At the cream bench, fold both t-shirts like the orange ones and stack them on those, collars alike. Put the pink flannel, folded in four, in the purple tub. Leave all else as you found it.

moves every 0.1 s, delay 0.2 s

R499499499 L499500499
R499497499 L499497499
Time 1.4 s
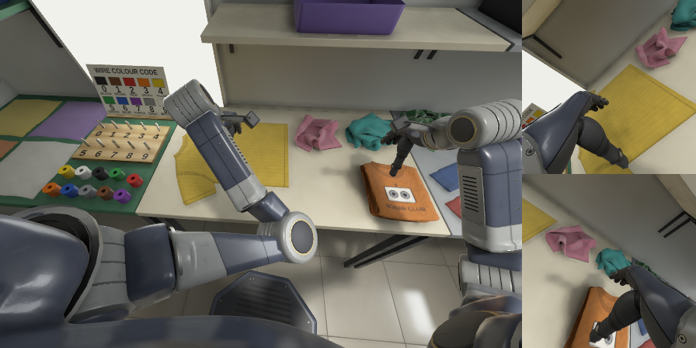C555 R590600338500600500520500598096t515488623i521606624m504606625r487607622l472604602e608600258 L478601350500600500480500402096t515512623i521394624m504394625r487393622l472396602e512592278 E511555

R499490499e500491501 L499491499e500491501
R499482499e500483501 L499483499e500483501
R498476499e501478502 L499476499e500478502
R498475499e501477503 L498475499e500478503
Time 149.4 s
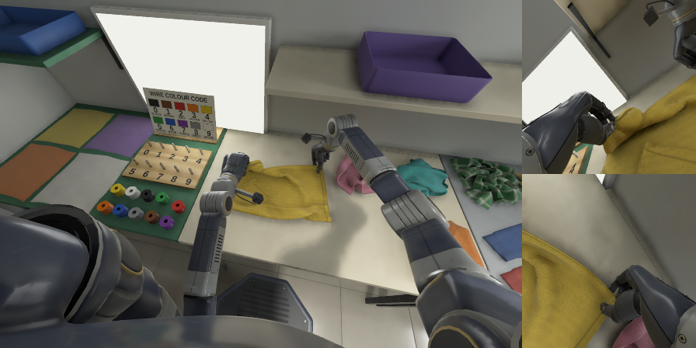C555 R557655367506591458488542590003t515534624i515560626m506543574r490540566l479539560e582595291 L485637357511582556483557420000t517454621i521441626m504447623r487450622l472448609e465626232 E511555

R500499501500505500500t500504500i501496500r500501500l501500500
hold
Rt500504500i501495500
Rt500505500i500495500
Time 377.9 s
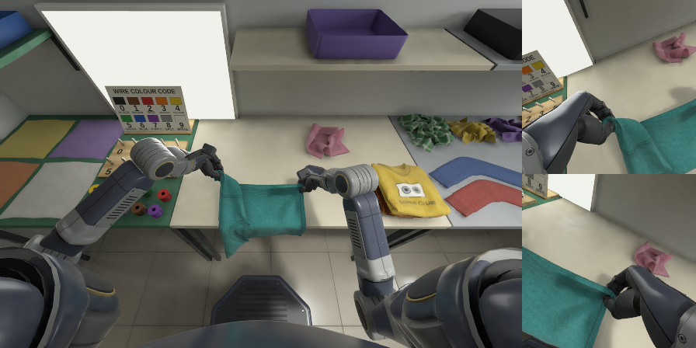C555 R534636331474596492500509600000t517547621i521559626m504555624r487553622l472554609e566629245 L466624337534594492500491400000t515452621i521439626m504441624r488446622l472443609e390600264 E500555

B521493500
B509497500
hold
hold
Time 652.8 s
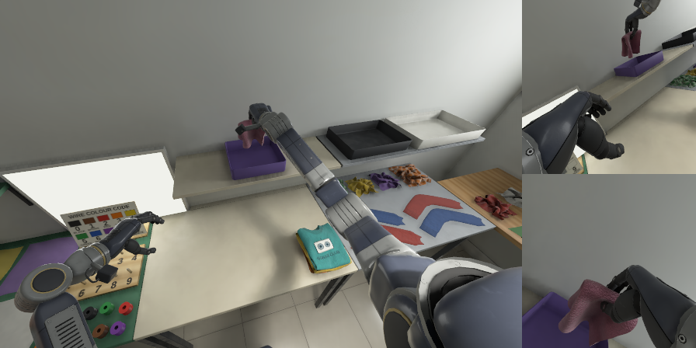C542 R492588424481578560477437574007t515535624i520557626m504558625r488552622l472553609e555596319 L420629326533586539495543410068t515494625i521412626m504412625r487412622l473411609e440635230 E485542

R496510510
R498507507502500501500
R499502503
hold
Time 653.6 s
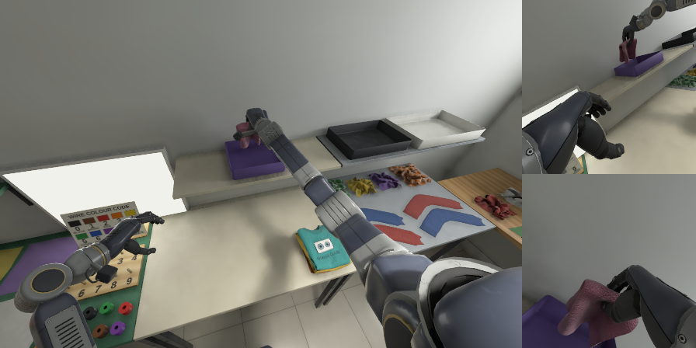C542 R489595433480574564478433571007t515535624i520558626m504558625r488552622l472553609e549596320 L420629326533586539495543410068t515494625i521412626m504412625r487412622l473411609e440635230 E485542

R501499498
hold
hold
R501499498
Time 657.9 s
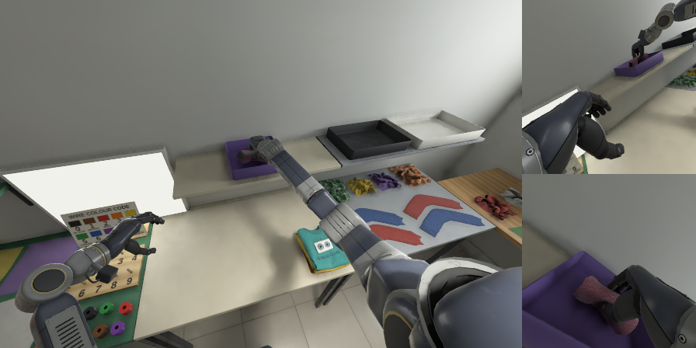C542 R492624421488591539474459587007t516535624i520557626m504557624r488552622l472553609e552602315 L420630326533586539495543410068t515494625i521412626m504412625r487412622l473411609e440635230 E485542

R502504495497500499500
R502503496497500499500
R501501496
R500500498
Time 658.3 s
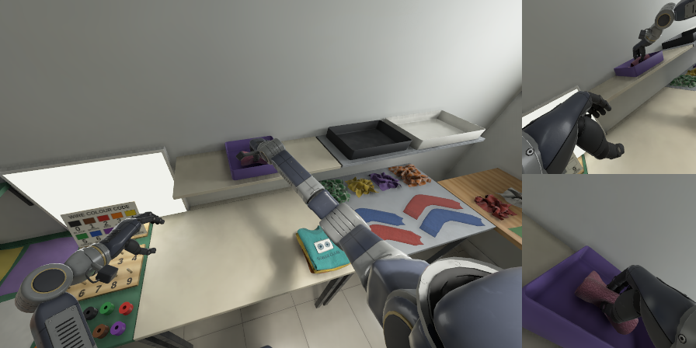C542 R493626419489593534473464589007t516535624i520557625m504557624r488552622l472553609e552602315 L420630326533586539495543410068t515494625i521412626m504412625r487412622l473411609e440635230 E485542

hold
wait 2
R500498499t501518494i500489496m500496499
R500498500t501516495i500490497
R500498501t501512497i500493498m500498500r500502500l500502500
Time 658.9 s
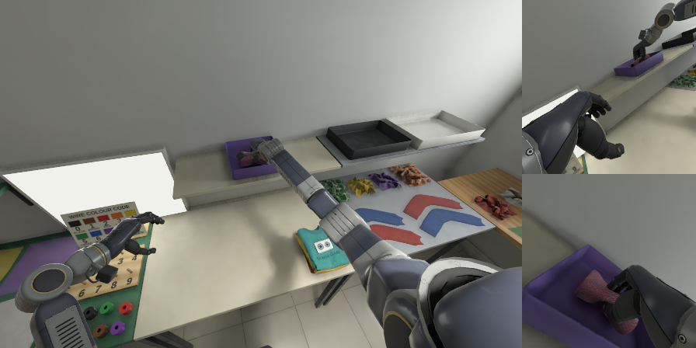C542 R493627418490594533473465590007t516535624i520557625m504557624r488552622l472553609e552602316 L420630326533586539495543410068t515494625i521412626m504412625r487412622l473411609e440635230 E485542

R500498501t500504498i500500499m500502500r499507500l500507500
R500498501t499498499i500505499m500505500r500509500l500510500
R500498501m500503500l500507500
R500498501t499494500i500507500m500507500r500508500l500508500
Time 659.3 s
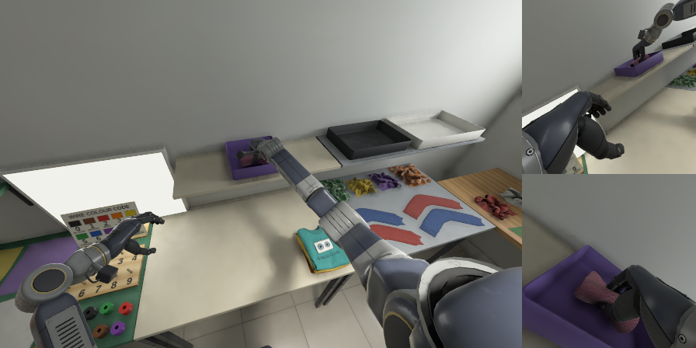C542 R493626419490594533473465590009t516534625i521558626m504558625r488554622l472555609e552601316 L420630326533586539495543410068t515494625i521412626m504412625r487412622l473411609e440635230 E485542

R500499501t499494500i500506500m500505500r500506500l500506500
R499499501t500492500i500506500m500506500r500507500l500508500
R499498501t500496500r500505500
Rt500496500i500504500m500504500r500505500l500506500
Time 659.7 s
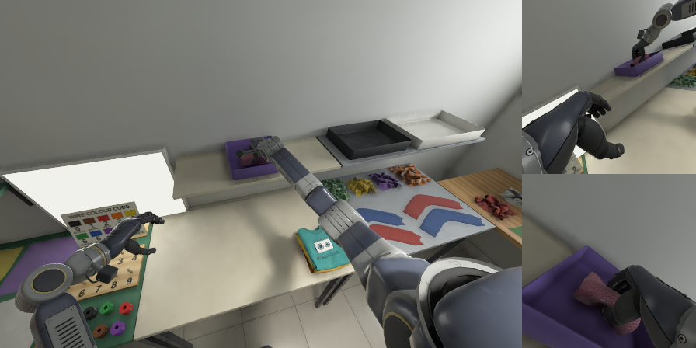C542 R493626420490594533473466590022t515528624i521565625m504565625r488565622l472566609e551600317 L420630326533586539495543410068t515494625i521412626m504412625r487412622l473411609e440635230 E485542

R500498500i500504500m500504500r500504500l500504500
R500496499499500499500r500503500
R501493497t500497500i500503500m500503500r500503500l500503500
R502491495498500500500
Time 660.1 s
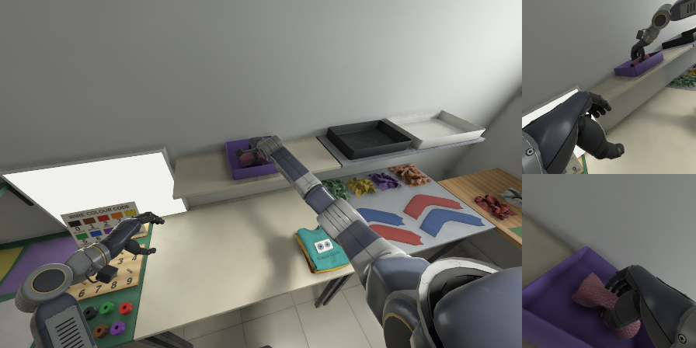C542 R492626421490594533473466590033t515523624i521571625m504570625r488571622l472573609e550600317 L420630326533586539495543410068t515494625i521412626m504412625r487412622l473411609e441635230 E485542

R502489494498500500500t500496500i500503500m500503500r500503500l500503500
R502486494
R501484494499500499500t500497500i500503500m500503500r500503500l500503500e504493504
R501482495
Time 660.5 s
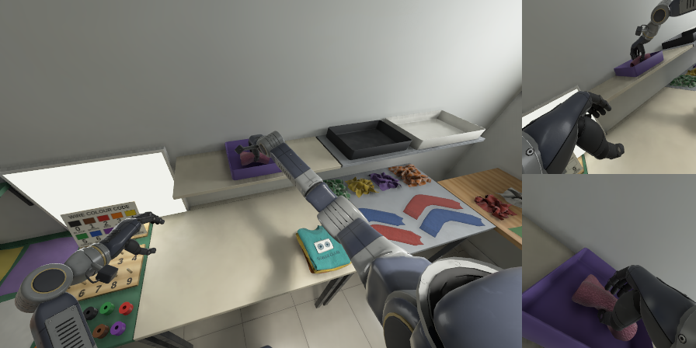C542 R493622420491595530473468591039t515520624i521574625m504573625r488574622l472576609e551598318 L420630326533586539495543410068t515494625i521412626m504412625r487412622l473411609e441635230 E485542

R501482496t501498500i500502500m500503500r500503500l500503500
R502482496
R502482496t500497500i500502500m500503500r500503500l500503500
R502483496
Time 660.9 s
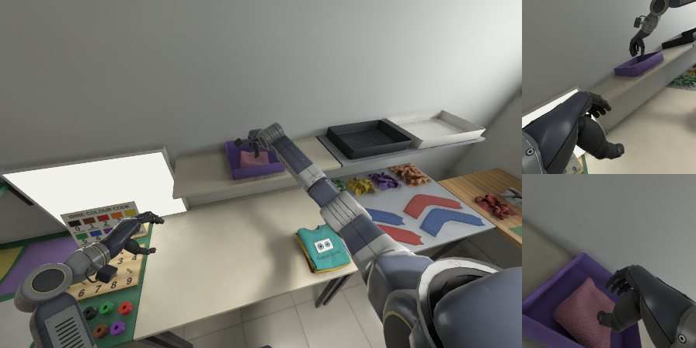C542 R493615418491595530473469591045t515517624i521577625m504577625r488577622l472579609e552596320 L420629326533586539495543410068t515494625i521412626m504412625r487412622l473411609e440635230 E485542

R502483495t500497500i500503500m500502500r500502500l501502500
R503483495501499501500
R505484495t500498500i500503500m500502500r500502500l500502500
R506484494501500500500r500502500
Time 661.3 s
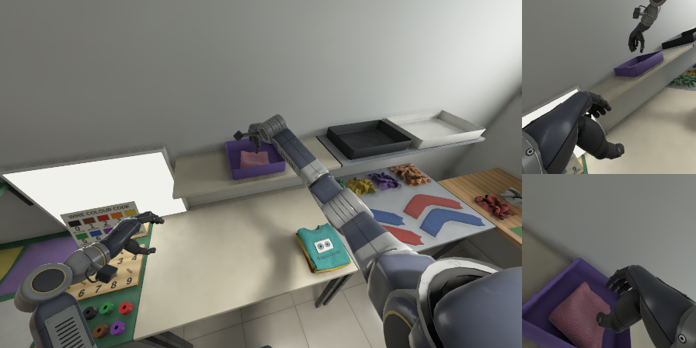C542 R494607417491595530472469591050t515514624i521579625m504580625r487580622l472582609e553594321 L420629326533586539495543410068t515494625i521412626m504412625r487412622l473411609e440635230 E485542

R507483495502500500500t500497500i500502500m500503500r500503500l500502500
R508484495502499501500l500502500
R508485494t500497500i500502500m500503500r500503500l500502500
R509485494502499500500
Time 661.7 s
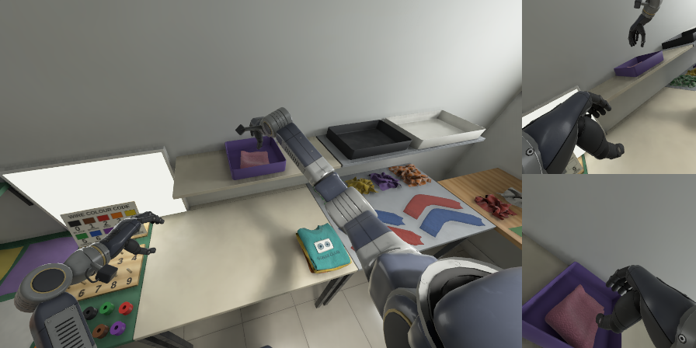C542 R496600415490594532472467590055t515512624i521582625m504582625r487582622l472584609e555593321 L420629326533586539495543410068t515494625i521412626m504412625r487412622l473411609e440635230 E485542

R509484494502499500500t500498500i500502500r500502500l500502500
R509487495502499501500e509496500
R508489496i500502500m501501500
R506491496501499500500
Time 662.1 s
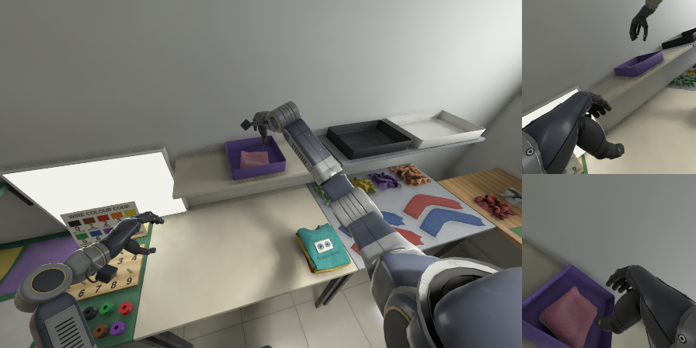C542 R499594413489593534471465589060t515509624i521584625m503584625r487585622l472587609e558593320 L420629326533586539495542410068t515494625i521412626m504412625r487412622l473411609e440635230 E485542

R504493497501499500500m500501500
R502496498
hold
hold
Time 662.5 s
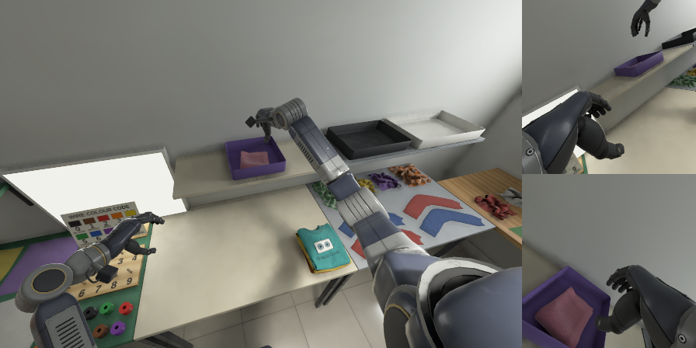C542 R502591412488593536470463588062t515509624i521585625m504585625r487586622l472588609e561592320 L420630326533586539495543410068t515494625i521412626m504412625r487412622l473411609e440635230 E485542

R503500494t500498500i500501500m500501500r500502500l500501500 Lt500501500i500499500m500498500r500499500l500497499
R506501488501500501500t500496500i500503500m500503500r500504500l501502500 L501499497t500503500i500497500m500496500r500496500l500496498
R508501482m500503500l500503499 L501499495
R510502478501500501500i500503500m500503500 L501499495t500505500i500495500m500495500r500495500l499495498
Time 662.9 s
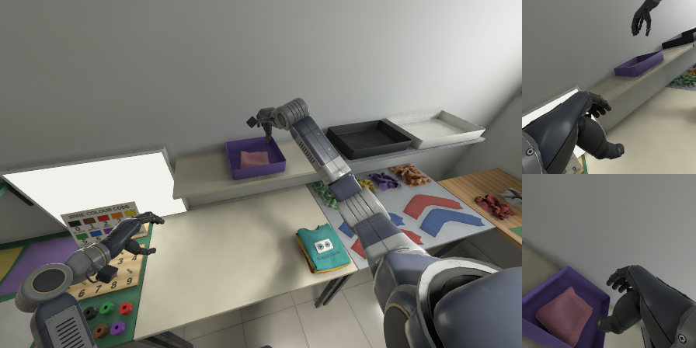C542 R503590411488593536470462588063t515508624i521586625m504586625r487587622l472589609e562593320 L420630326533586539495542410069t515495625i521411626m504411625r487411622l473410609e441635230 E485542

R513503473502500500500t500496500i500505500m500505500r500504500l500505498 L502499494
R515503470502500500500t500497500i500503500m500503500r500503500l500504498 L502500494t500505500i500496500m500496500r500496500l499493497
R515503468502500501500t500493500i499506500m500506500r500506500l499507497 L502500494t500504500i500496500m500496500r500496500
R515504468502500501500t500497500i499502500m500502500r500503500l499505498e514519480 L502500493t500505500i500495500m500495500r500495500l499494497
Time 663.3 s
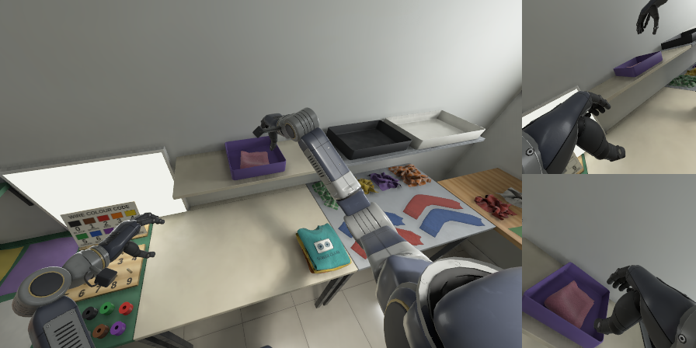C542 R508592401487591538470459586073t515503624i522591625m504591625r487591622l473590609e567600314 L420629324533586539495543410079t515500625i521406626m504406625r487406622l473407608e441635229 E485542

R515504468t500493500i500507500m500507500r500507500l499509496 L501499493t500504500i500496500m500495500r500495500l499494497
R515503468501500500500t500497500i500503500m500503500r500503500l499506497 L501499494t500505500i500496500m500495500r500495500l499493497
R515503468502500501500t500493500i500506500m500508500r500507500l500507497 L502500494t500504499i500496499m500496500r500496500l499493497
R515504469502499501500t500497500i500503500m500503500r500503500l499506497 L502500493t500504499i500496499m500495500r500496500l499493497
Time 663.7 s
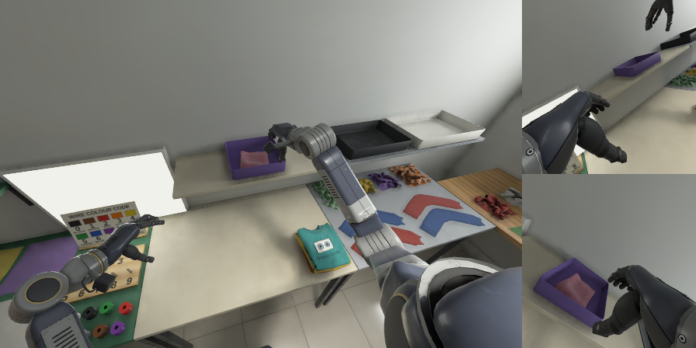C542 R514593388486590541471457585085t515497624i521597625m504597625r487598622l473595607e572608305 L421629322533586539495543410091t515506625i521400626m504400625r487400622l473404606e443635228 E485542

R513503472501499500500t501494499i500505499m500507500r500506500l499507496 L501499494r500497500
R511502476501500500500t501497499m500504500 L501499495t500503500i500496499m500497500r500497500l500497498
R508502482t500496499i500504499m500505500r500505500l499506497 L500500496
R505502487501500500500e503505489 L500500497
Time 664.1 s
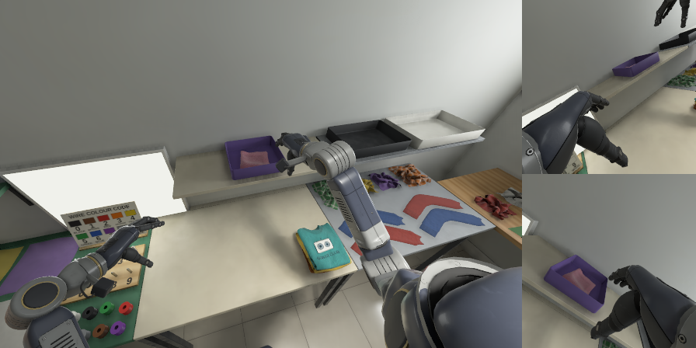C542 R520594376485589544471454584096t515491624i521602625m504603625r487603622l473599605e575617295 L421629320533586539495543410096t515510624i521396625m503395626r487395622l472397603e444635227 E485542

R502500493
Ll500501501
hold
Ll500500501
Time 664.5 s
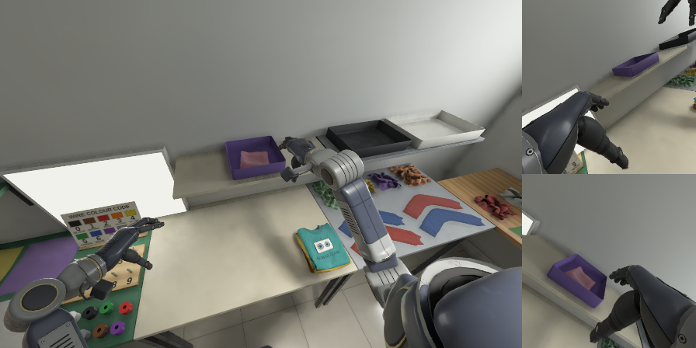C542 R522595371485588545471452583096t515488623i521606624m504607625r487607622l472605602e576620289 L421629319533586539495543410096t515512623i521396625m503394626r487393622l472395602e445635227 E485542

hold
hold
L500499498
hold
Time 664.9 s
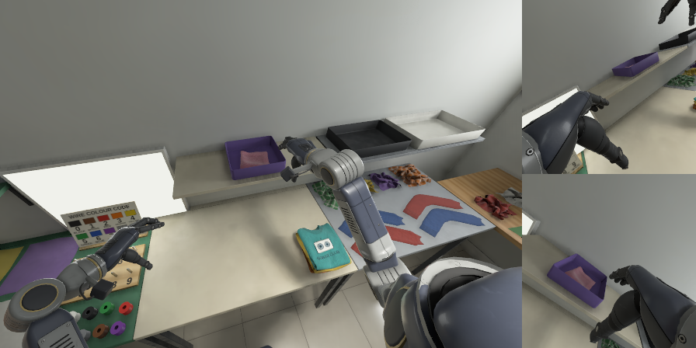C542 R522595371485588545471453583096t515488623i521606624m504607625r487607622l471605602e576620289 L422629319533586539495542410096t515512623i521396625m503394626r487393622l472397603e445635227 E485542

hold
hold
hold
hold
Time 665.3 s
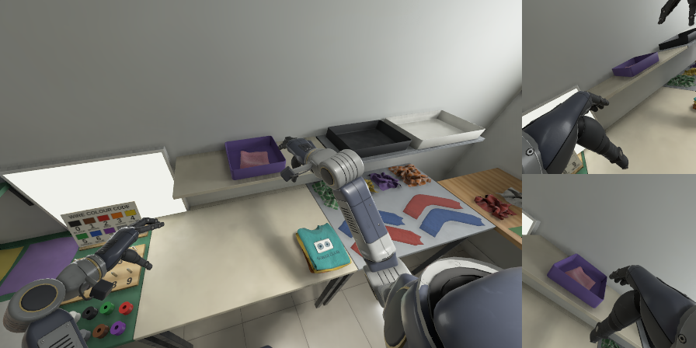C542 R522595371485588545471453583096t515488623i521606624m504607625r487607622l471605602e576620289 L422629319533586539495543410096t515512623i521396625m503394626r487393622l472397603e445635227 E485542

done
